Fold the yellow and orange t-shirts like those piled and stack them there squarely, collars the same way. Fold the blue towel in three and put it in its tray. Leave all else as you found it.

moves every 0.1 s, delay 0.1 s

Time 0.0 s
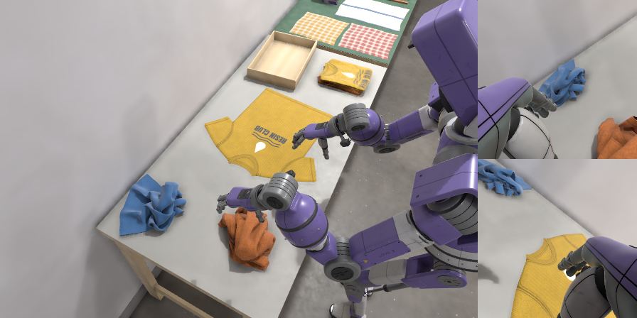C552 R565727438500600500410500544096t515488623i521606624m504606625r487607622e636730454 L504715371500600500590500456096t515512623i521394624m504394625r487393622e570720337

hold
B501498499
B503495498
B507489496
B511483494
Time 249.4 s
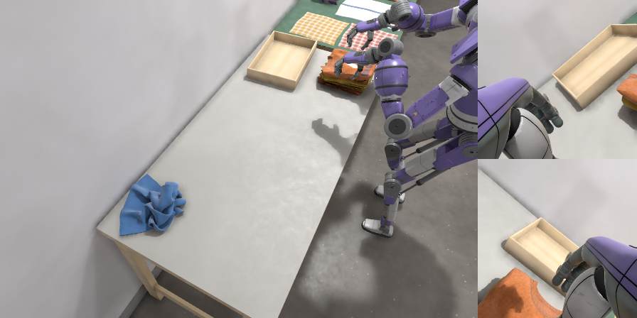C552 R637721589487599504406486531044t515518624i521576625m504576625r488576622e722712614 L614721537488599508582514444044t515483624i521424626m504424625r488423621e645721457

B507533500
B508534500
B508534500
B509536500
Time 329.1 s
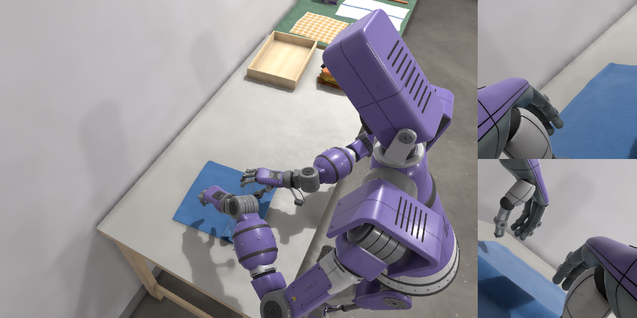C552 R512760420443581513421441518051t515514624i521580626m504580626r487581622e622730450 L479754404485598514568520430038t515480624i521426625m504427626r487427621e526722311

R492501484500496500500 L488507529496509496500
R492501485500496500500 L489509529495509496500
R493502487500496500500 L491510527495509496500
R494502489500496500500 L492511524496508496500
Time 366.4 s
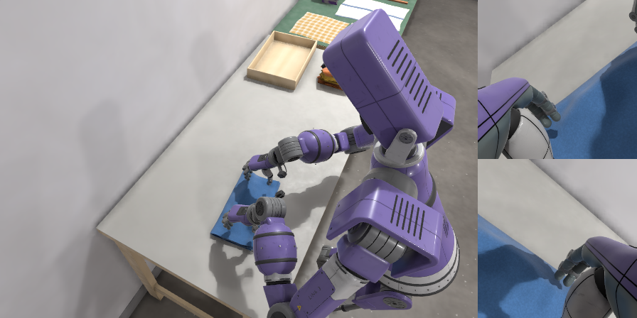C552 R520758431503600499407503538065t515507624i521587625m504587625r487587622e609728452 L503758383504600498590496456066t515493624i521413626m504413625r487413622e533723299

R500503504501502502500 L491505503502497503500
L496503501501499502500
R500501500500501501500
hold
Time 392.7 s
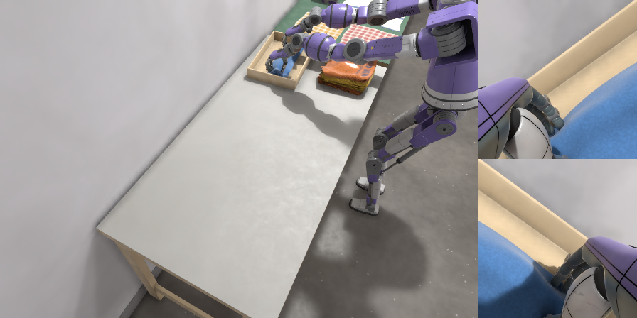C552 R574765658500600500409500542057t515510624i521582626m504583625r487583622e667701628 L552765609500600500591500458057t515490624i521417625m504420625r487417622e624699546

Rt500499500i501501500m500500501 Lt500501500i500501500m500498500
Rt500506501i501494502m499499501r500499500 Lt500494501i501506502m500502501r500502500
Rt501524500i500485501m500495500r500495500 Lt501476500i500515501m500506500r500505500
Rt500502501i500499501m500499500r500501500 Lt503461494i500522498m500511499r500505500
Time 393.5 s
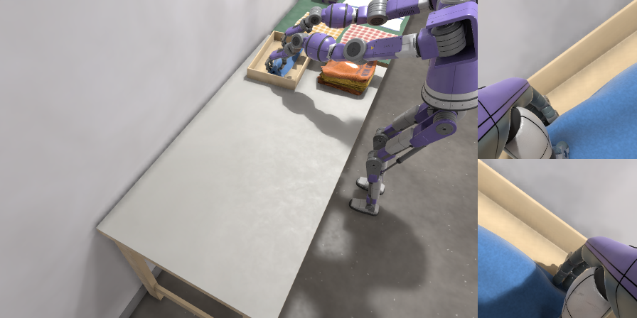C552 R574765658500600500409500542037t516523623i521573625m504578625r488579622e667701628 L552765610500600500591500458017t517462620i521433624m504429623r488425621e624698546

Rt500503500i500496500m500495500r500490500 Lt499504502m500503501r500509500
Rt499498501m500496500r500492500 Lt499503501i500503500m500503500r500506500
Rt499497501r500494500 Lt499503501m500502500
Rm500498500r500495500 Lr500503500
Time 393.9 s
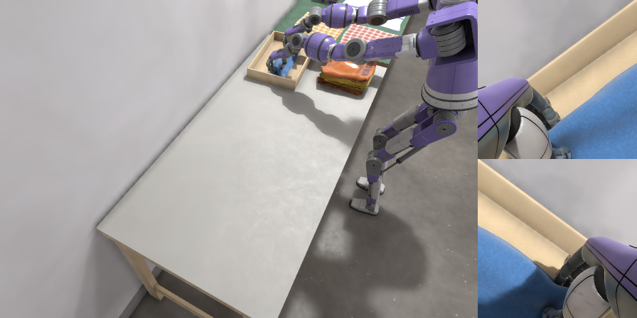C552 R574765658500600500409500542025t516529623i521567625m504571625r488568622e667701628 L552765610500600500591500458020t516468623i521435624m504433625r488436622e624698546

Rt500498501 Lt499502500i500501500
Rt500498501i500500501 Lt499502500r500502500
Lt499502501
Ri500499500m500499500r500498500 Li500500501
Rm500498501 Lt499501501
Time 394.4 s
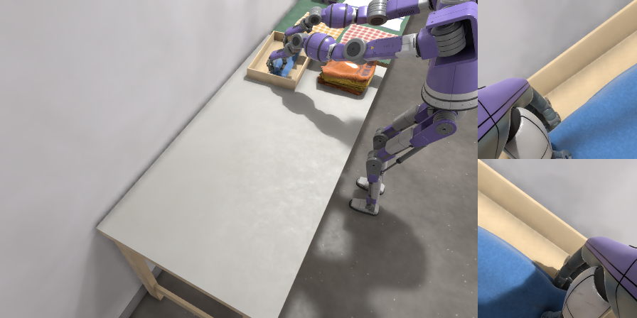C552 R574765658500600500409500542027t516525624i521566625m504569625r488564622e667701628 L552765610500600500591500458023t516472624i521435626m504433625r488439622e624698546

Lr500501500
Rr500498499 Li500502500m500501501r500502500
Li500501500
Rt499495500i500505501m500505500r500505500 Lt500505500i500495500m500496501r499494501
Rt499487500i500514501m500513500r500513501 Lt500514500i500484500m500486500r500484501
Rt500482500i500519500m500518500r500519501 Lt500520500i500478500m500481500r500479500
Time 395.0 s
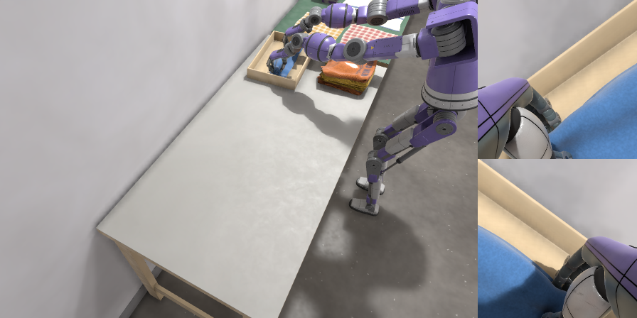C552 R574765658500600500409500542043t515517624i521575626m504576626r487571622e667701628 L552765609500600500591500458040t515480624i521426626m504425626r487429623e624698546

Rt500485500i500516500m500515500 Lt500518500m500484500r500479499
Rr500513499 Lt500514499r500487499
Rt500497500i500503500m500503500r500508499 Lt499509499r500493499
Lt499506499
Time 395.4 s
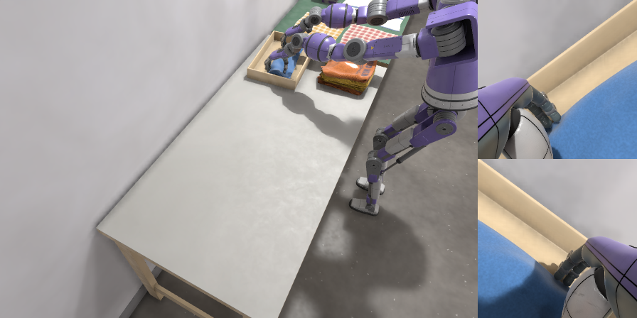C552 R574765658500600500409500542067t515506624i521588626m504588626r487586622e667701628 L552765609500600500591500458069t515496624i521413626m504413626r487413622e624699546

Lt500501500
Lt500497501i500499500
Lt500492501i500501500m500502499r500505500
Lt501486501i500506500m500504499r500506500
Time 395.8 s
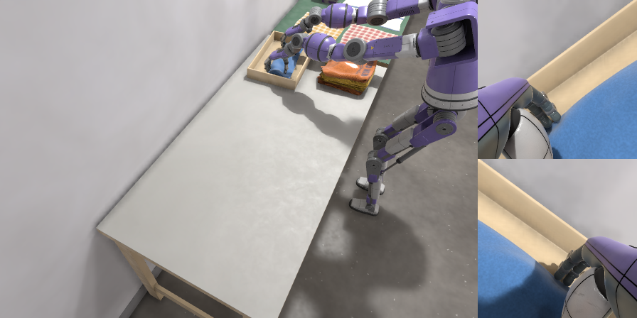C552 R574765658500600500409500542067t515506624i521587626m504588626r487588622e667701628 L552765609500600500591500458068t515495624i521413626m504413626r487413621e624698546

Lt501481499i500509499m500506499
Lt501487499r500504500
Lt500493499i500506500m500506500r500507500
Li500505500m500507500r500509500
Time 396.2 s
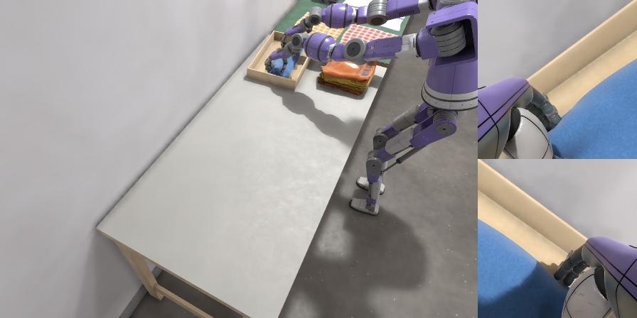C552 R574765658500600500409500542067t515506624i521588626m504588626r487588622e667701628 L552765609500600500591500458044t516479624i521422625m504420625r487420622e624698546

Lt499500500r500508500
Lm500504500r500506500
Lm500503500r500505500
Lt500501500i500501500
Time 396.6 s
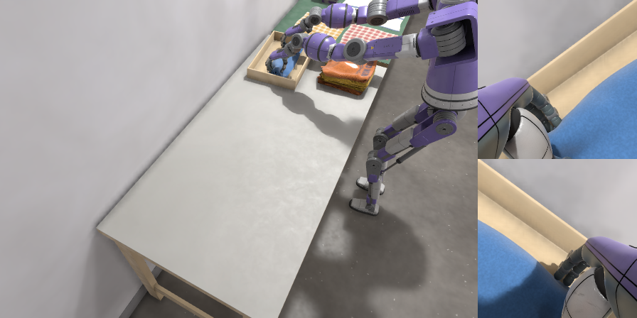C552 R574765658500600500409500542067t515506624i521588626m504588626r487588622e667701628 L552765609500600500591500458039t515479624i521426625m504426625r487429622e624698546

hold
Lr500501500
Lr500501500
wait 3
R500501500 L500501500
hold
R500501500 L500501500
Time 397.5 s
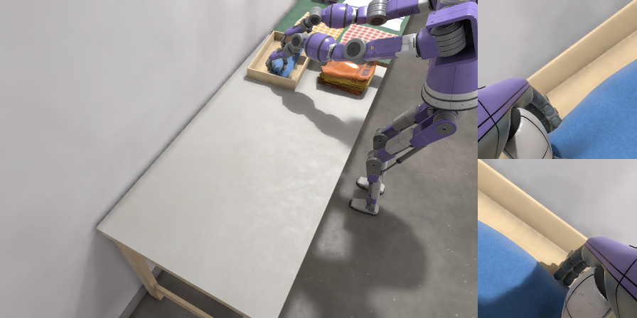C552 R574765658500600500409500542067t515506624i521588626m504588626r487588622e667701628 L552765609500600500591500458039t515480624i521426625m504427625r487431622e624698546

hold
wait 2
Rt500494500i500506500m500506500r500506500 Lt500502501i500499501m500499501r500498500
Rt500489500i500511500m500511500r500511500 Lt500508501i500493501m500492501r500490501
Lt500514500i500486500m500485500r500484501
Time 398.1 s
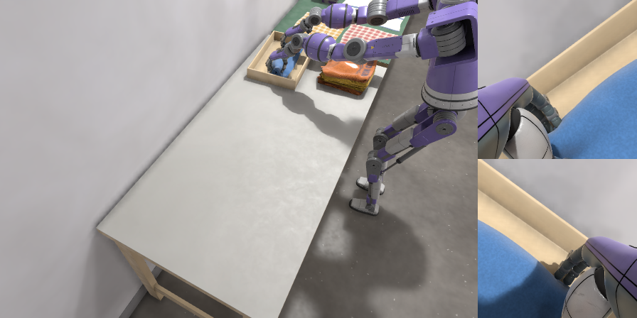C552 R574765658500600500409500542083t515498625i521596626m504596626r487596622e667701628 L552765609500600500591500458047t515484625i521422626m504423626r487425622e624698546

Lt500515500i500485500m500484500r500484500
Lt500512499m500488499r500486499
Lt500509500m500495500r500492499
Lt500506499m500499500
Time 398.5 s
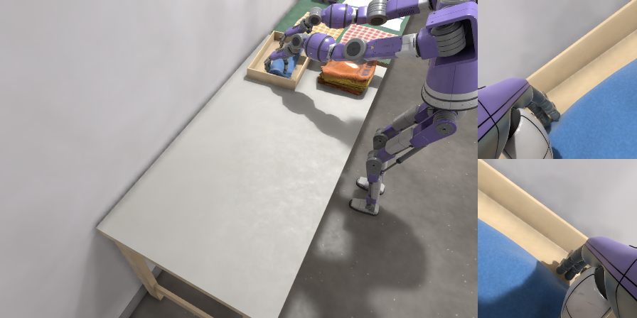C552 R574765658500600500409500542089t515495624i521599626m504599626r487599622e667701628 L552765609500600500591500458076t515499624i521409626m504408625r487409622e624698546

hold
Lt500494500m500502500r500504500
Lt500483501i500506500m500504500
Lt501474499i500511500m500506499
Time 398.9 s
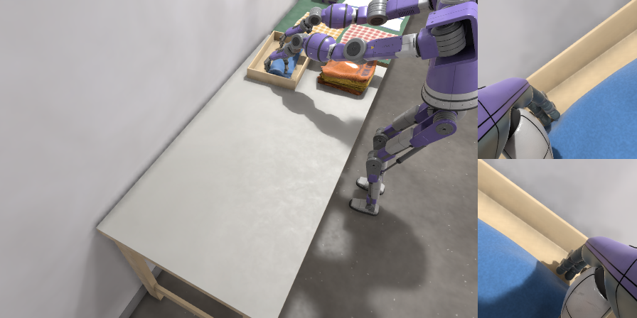C552 R574765658500600500409500542089t515495624i521599626m504599626r487599622e667701628 L552765609500600500591500458069t515494624i521410626m504410625r487412622e624698546

Lt501482499i500509500m500506500r500503500
Li500506500m500507500r500507500
Li500505499m500508500r500511500
Lt499500500m500507500r500510500
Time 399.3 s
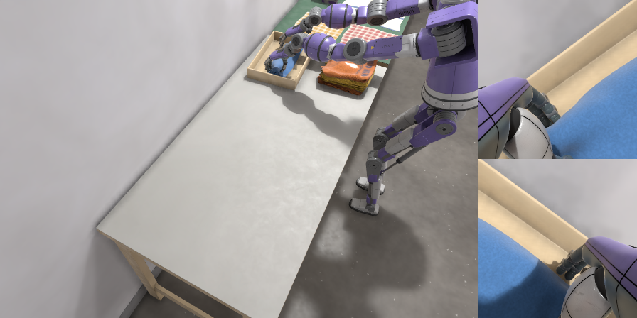C552 R574765658500600500409500542089t515495624i521599626m504599626r487599622e667701628 L552765610500600500591500458042t516477623i521422625m504420625r487421622e624698546

Lm500505500r500507500
Lt499501500m500503500r500505500
Li500501500
Lt500501500r500503500
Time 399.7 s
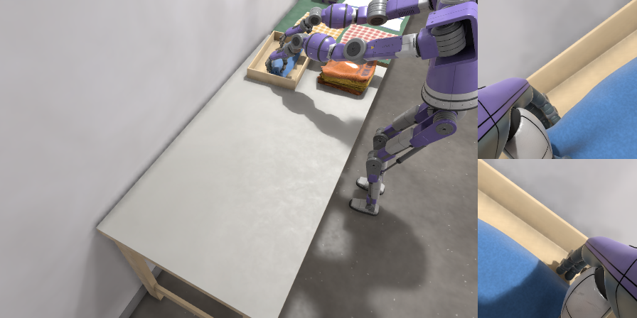C552 R574765658500600500409500542089t515495624i521599626m504599626r487599622e667701628 L552765609500600500591500458040t515479624i521423625m504424625r487427622e624698546

hold
R500500499t500495499i500505499m500506500r500506500 Lt500503501i500498501m500498501r500498501
R500499499500500501500 L501499501t500514502i500488502m500488501r500485502
R500498498 L501497502501500501500t500526501i500480501m500476501r500477502
R499496497500500501500 L502496503t500527499i500480500m500475500r500476499
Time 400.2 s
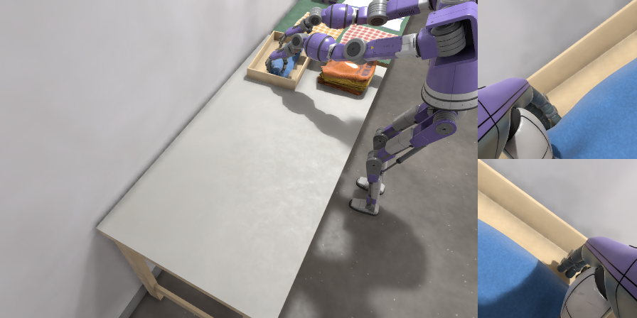C552 R574765657499600500409499541096t515490624i521603625m504604626r487604622e668702628 L552765610499600501591501458066t515492626i521411627m504412626r487415624e624699545

R499495497501500502500i500501500 L502496502501500502500i500486499m500483499r500481498e497503492
R499494498501500503500 L501495502501500503500i500492498m500493499e497504490
R500495499501500503500 L500495501501500503500
R500495499502500504500 L500494501502500504500
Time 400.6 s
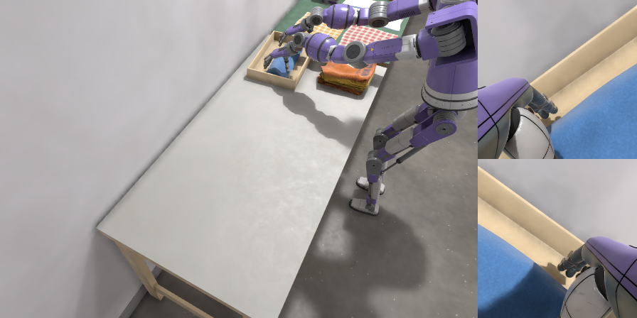C552 R574762656496600502409495542096t515490623i521604625m504604626r487605622e670705629 L553763611495600502591505458096t515510624i521399626m504396626r487396622e623701542

R499494501502500505500 L499493500502500504500
R499494501502500505500 L499494500502500504500
R498494500502500505500 L499495501502500505500
R498496500502500504500 L499496501502501505500
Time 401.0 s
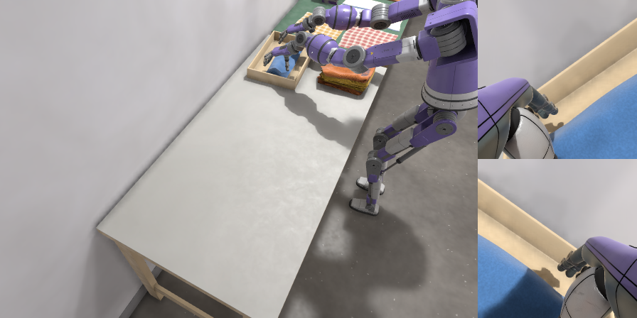C552 R573760656488599505410487541096t515490623i521604625m504604626r487605622e674708630 L552760611489599505590512459096t515510624i521400626m504396625r487396622e623704538

R498496501502500504500 L498496501502501505500
R498496501502500505500 L498497501502500505500
R499498501502500505500 L498497501503500504500
R499498501502500505500 L499497501503500504500
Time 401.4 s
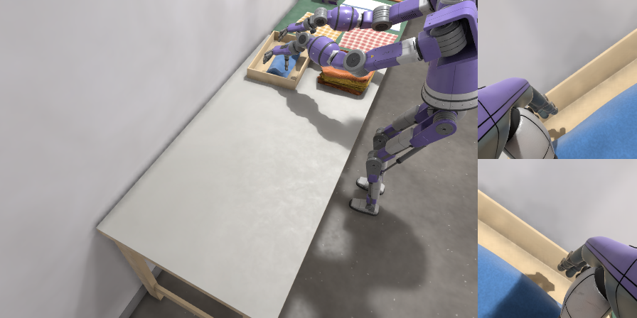C552 R572758657481598509411479541096t515490623i521604625m504604626r487605622e676710631 L551758612481598509589521459096t515510624i521400626m504396625r487396622e623706535

R499498501502500505500 L499498501502500505500
R498498500502500505500 L498499501502500505500
R498499501502500504500 L498499501502500505500
R498499501502500505500 L498499501502500505500
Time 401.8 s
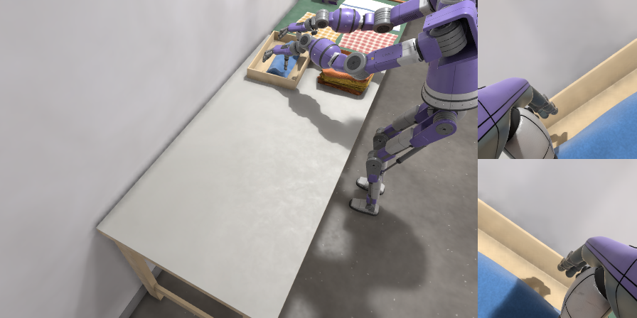C552 R571757657475596511413473540096t515490623i521604625m504604626r487605622e678712631 L550757612475596512587528460096t515510624i521400626m504396625r487396622e624708534

R499501501502500504500 L498501500502500504500
R499503501502500503500 L498503500501500503500
R498504501501500503500 L499505500501500502500
R499505500501500502500 L499505501501500502500
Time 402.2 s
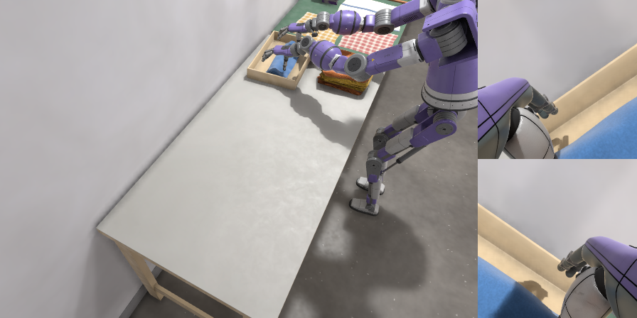C552 R570758658470594514414467539096t515490623i521604625m504604626r487605622e679714630 L549758613470594514586533460096t515510624i521400626m504396625r487396622e625709533

R499503500
hold
hold
hold
R500503500 L500503500
